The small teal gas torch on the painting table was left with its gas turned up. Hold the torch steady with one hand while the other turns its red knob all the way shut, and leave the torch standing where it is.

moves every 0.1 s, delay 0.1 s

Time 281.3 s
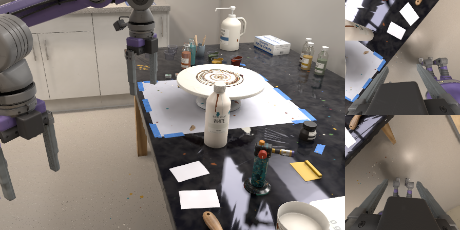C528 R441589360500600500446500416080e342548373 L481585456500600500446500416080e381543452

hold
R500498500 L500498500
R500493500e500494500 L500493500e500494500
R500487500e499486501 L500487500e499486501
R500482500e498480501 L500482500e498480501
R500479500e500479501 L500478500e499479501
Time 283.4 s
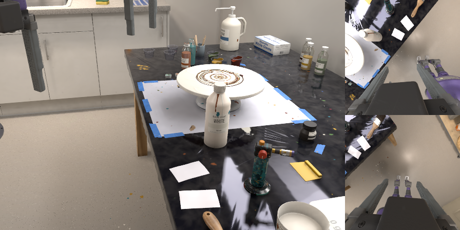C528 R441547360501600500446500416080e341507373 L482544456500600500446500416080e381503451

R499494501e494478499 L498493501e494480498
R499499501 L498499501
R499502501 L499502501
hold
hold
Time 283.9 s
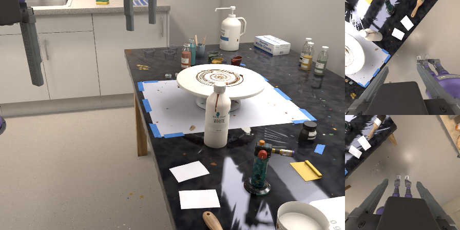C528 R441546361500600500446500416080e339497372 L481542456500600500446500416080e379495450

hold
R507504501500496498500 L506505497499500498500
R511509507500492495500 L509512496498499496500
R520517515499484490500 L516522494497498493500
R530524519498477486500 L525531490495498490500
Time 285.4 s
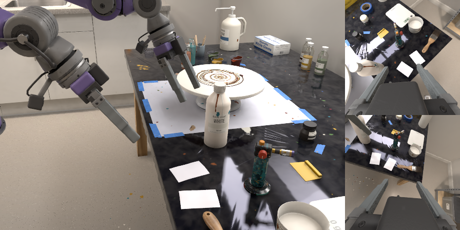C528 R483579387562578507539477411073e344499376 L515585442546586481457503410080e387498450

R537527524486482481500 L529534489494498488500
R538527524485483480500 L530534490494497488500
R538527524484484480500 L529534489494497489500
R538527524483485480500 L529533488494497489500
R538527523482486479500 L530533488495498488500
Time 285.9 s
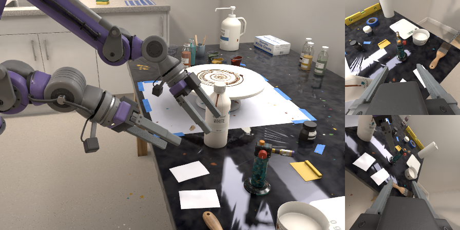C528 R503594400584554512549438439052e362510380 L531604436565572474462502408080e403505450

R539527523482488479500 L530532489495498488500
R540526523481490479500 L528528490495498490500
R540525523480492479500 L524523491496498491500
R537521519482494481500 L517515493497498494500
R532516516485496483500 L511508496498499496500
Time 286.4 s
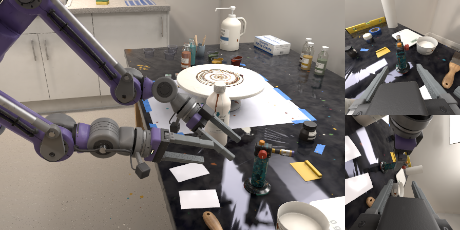C528 R525608412596523516526407475052e383534387 L545619431578555472466501406080e420520448

R524509510489498488500 L505503498
R515505506493499493500
R507501502497500497500
R501500501499500499500
hold
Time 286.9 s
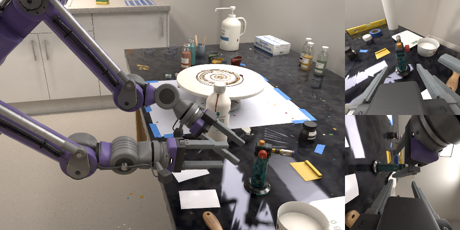C528 R534612416598510516511401490052e391551390 L547620430580553472466500406080e423523448

R500500500
R500500500500500500488 L502501500500500500484
R500501500 L510507498
R499502501 L519514495500500500481
R499503501 L525519493
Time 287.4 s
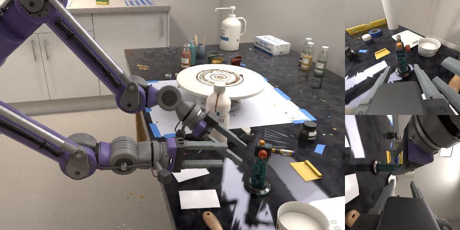C528 R534612416598510516511401490040e391551390 L550622429580553472466500406059e425525448

R500502501501500501500 L527519492
L524516492
R500499500500500500500 L519513493500500500490
L512509495
L507505498
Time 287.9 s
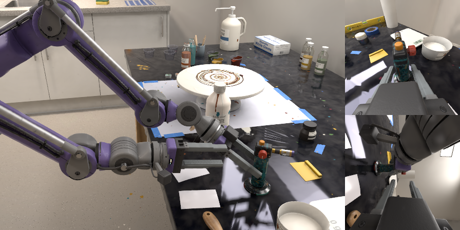C528 R534613417598510516512401490040e391551390 L563631425580553471466500406048e433538446

L503502499
hold
hold
L500500500500500500480
hold
hold
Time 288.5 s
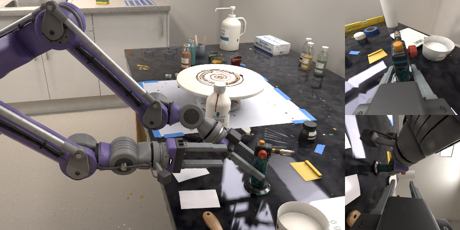C528 R534613417598510516512401490040e391551390 L564632425580553472466500406048e434540446

hold
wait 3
L500499500500500500490
hold
hold
hold
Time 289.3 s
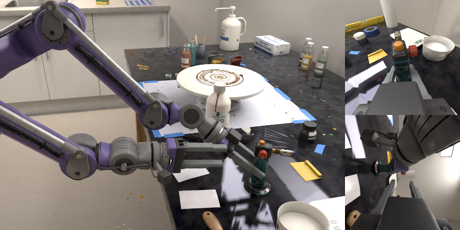C528 R534613417598510516512401490040e391551390 L564632425580553471466500406036e434540446

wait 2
L500496500
L500492500
R499500500 L497492500500503500500
L494493499500507500500
L490496497500513500500
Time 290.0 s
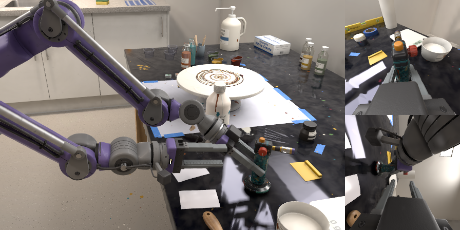C528 R534613417598510516512401490040e391551390 L563630425579553469463500407036e433538446

L486499495500519500500
L484500495499521500500
L484499496499521500500
L487500497500516500500
L491502497500511500500
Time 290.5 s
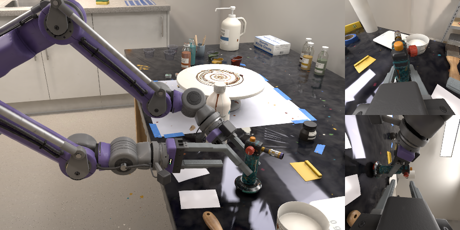C528 R534613417598510516512401490040e391551390 L556629423564553445435500424036e434539452

L495505498
L499507500
L500507500
L500505500
R500500500
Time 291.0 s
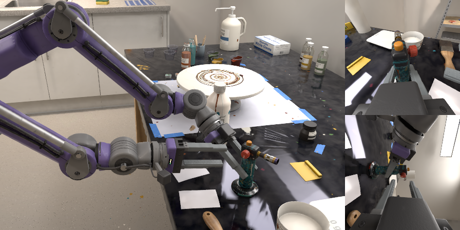C528 R534613417598510516512401490040e391551390 L554632422560553441430500429036e435541454

hold
L500500500500501500500
hold
L500500500500500500500
R501500500500500500491
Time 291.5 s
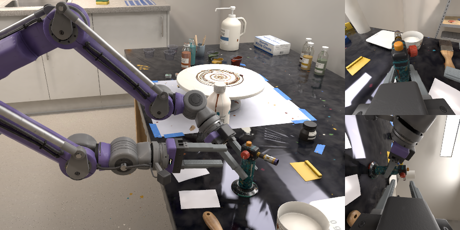C528 R534613417598510516512401490040e391551390 L554632422560553440429500429036e435542454

R508500501
R517501502
R523502503
R525503503
R522502503
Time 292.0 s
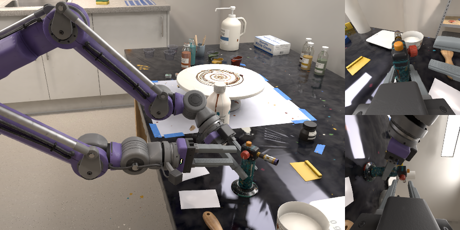C528 R541614418598510516512401490031e392557391 L554632422560553440430500429036e435542454

R517502502
R511501502
R507501501499500500500
hold
hold
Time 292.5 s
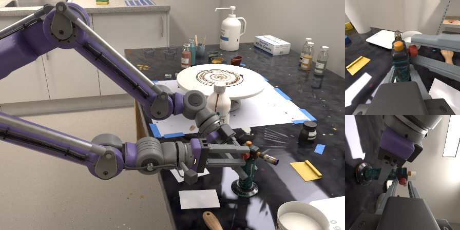C528 R549614419598510516512401491031e394568392 L554632422560553440430500429036e435542454

hold
R500499500500500500485
hold
hold
hold
R500499500504500503500
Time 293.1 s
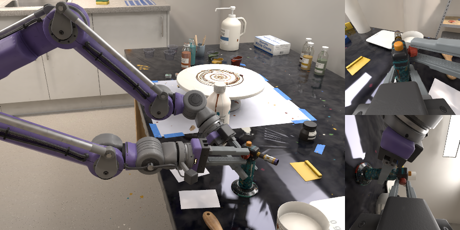C528 R549614419598511516512401491019e394568392 L554632422560553440430500429036e435542454

R500500500509500509496
R500500500515500517500
R499501500521500525500
R499500500521500525500
R499500500516500519500
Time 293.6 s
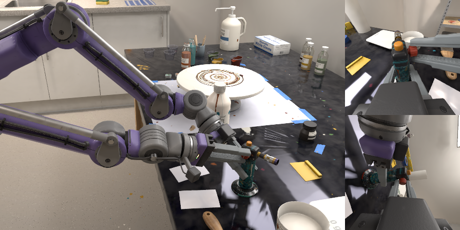C528 R549615419593531521536411470019e394564390 L554632422560553440430499429036e435542454

R499500500510500511510
R499499500504500505500
hold
L500500501
hold
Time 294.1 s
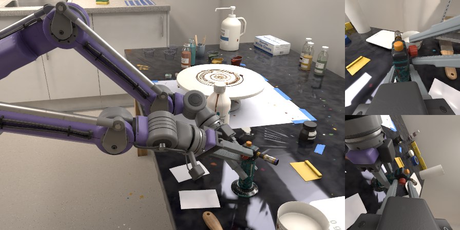C528 R548615419585545527552427457029e394565388 L554632422560553440430500429036e435542454

hold
R500500500497500496500
R501500500492500490500 L500500500
R501500500486500483500
R501499500480500477500
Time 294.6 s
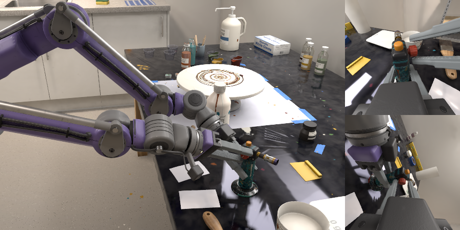C528 R549615419590538524544418463029e394564389 L554632422560553440430500429036e435542454

R500498500480500476500
R500499500485500481500
R500500499491500489487
R500500500496500495500
hold
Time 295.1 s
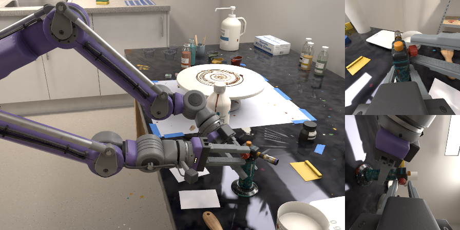C528 R549614419598512517515402488029e394567391 L554632422560553440430500429036e435542454

hold
hold
hold
R500499499503500504496
R500500499508500510500
R500500499515501517500
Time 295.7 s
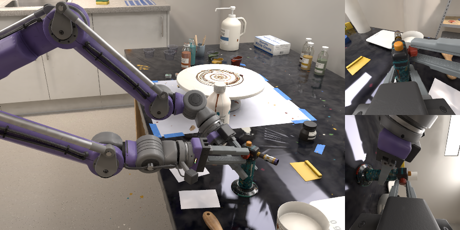C528 R549614419598514517517402487018e394567391 L554632422560553440430500429036e435542454

R500501500521501525500
R500501500521500525500
R499500500516500519500
R499500500509500511510
R500500500504500505500
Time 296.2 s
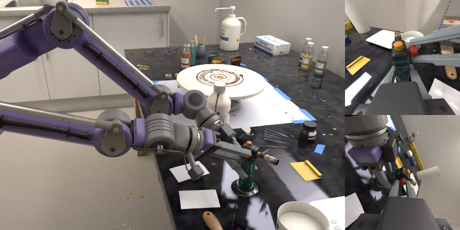C528 R548615419586543526550424458018e394565389 L554632422560553440430500429036e435542454

hold
hold
R500500500
hold
R500500500497500496500
R500499500492500490500
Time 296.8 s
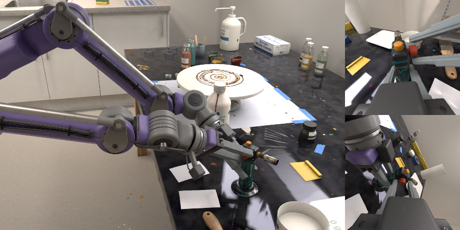C528 R548615419584546528554428455028e395566388 L554632422560553440429500429036e435542454

R501499500485500483500
R501499500479500475500
R500499500479500474500
R500499500484500480500
R500499500490500488487
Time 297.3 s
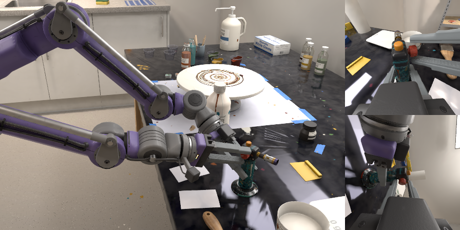C528 R548614419596521518524405480028e394565391 L554632422560553440429500429036e435542454

hold
hold
hold
hold
hold
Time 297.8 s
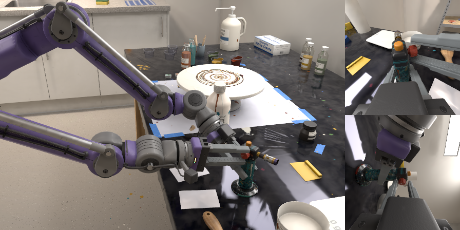C528 R548614419598512517514402488028e394567391 L554632422560553440430500429036e435542454

hold
hold
R500499499503500503496
R501500499508500509500
R500500499514501517500
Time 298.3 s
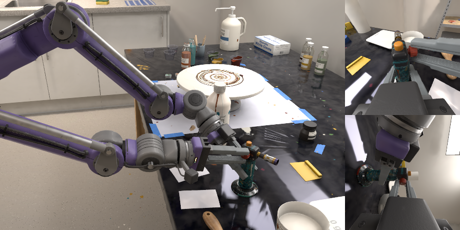C528 R549614419597516517518403485018e394567391 L554632422560553440430500429036e435542454

R500501499521501525500
R499501500521500525500
R499501500516500519500
R499500500510500512514
R500500500505500505500
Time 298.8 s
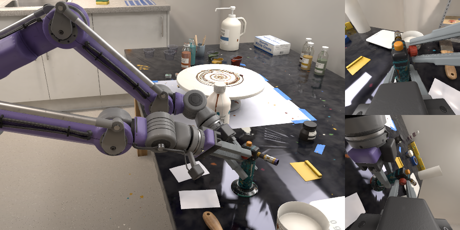C528 R548615419586545527552426457019e394565389 L554632422560553441430500429036e435541454

R500499500
hold
hold
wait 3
R495497498
R488494496 L500499500
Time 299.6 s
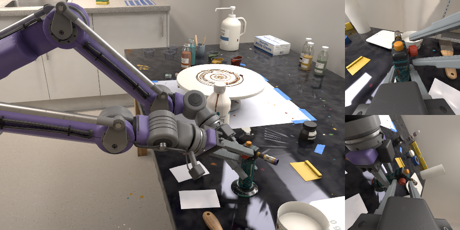C528 R548615419585546528553428456033e394566388 L554632422560553440429500429036e435542454

R478488493 L500496500
R469483490500500500540 L500493500
R463480488500500500540 L502491501500497500500
R462480488500500501540 L505492502500493500500
R469483490500500501532 L510496502500487500500
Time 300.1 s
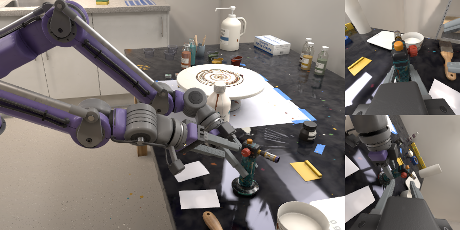C528 R535608415585545528553428455048e388542385 L554630422561553441431500428036e434540454

R478488492 L515499504500482500500
R489494495 L516500505500480500500
L515500505500481499500
L511501504500485499500
L507502502500490500500
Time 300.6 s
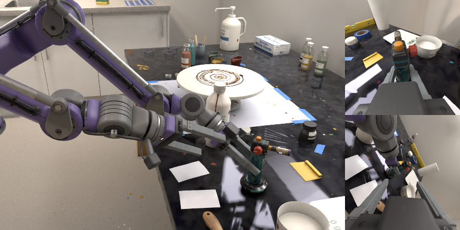C528 R525602411585546528553428455080e381530383 L562629424576553462455500410036e433538449

R500500501 L503504501500495500500
L501506500
L500506500
L500505500
hold
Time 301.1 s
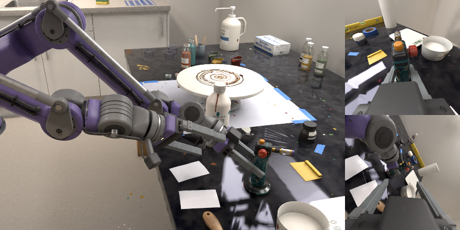C528 R525602411584546528553428455080e381530383 L564632425579553469464500407036e434540447

hold
hold
L500501500500500500514
hold
hold
hold
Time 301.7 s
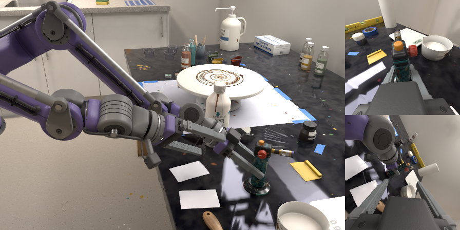C528 R525602411584546528553428455080e381530383 L563632425579553469464500407044e434540447

L500499501500500500512
L495497502
L489493504
L480486508
L471480511500500500518
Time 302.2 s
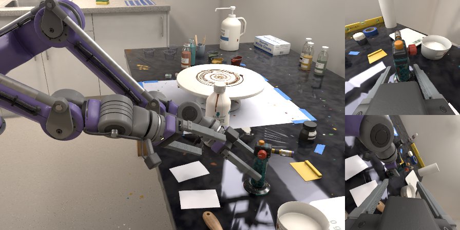C528 R525602411584546528553428455080e381530383 L561631426579553470464500407062e433538447

L465477513
L465477514
L471481512
L479486508
L490493504
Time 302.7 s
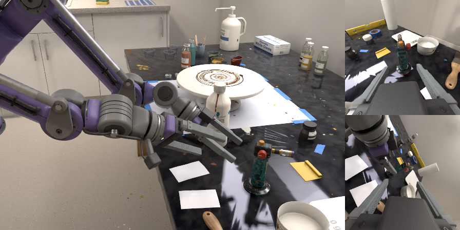C528 R525602411585546528553428455080e381530383 L544620432579553470464500407080e422522449

hold
hold
hold
hold
hold
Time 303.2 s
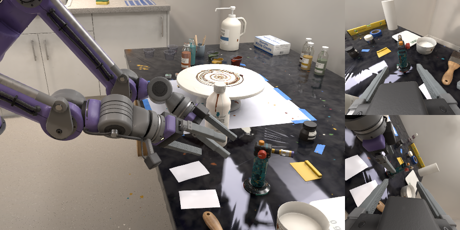C528 R525602411584546528553428455080e381530383 L542618434579553470464500407080e420520450

hold
hold
hold
hold
hold
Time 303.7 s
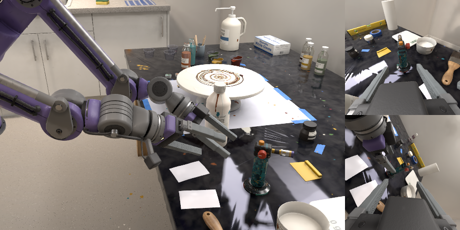C528 R525602411584546528553428455080e381530383 L542618433579553470464500407080e420520450

done
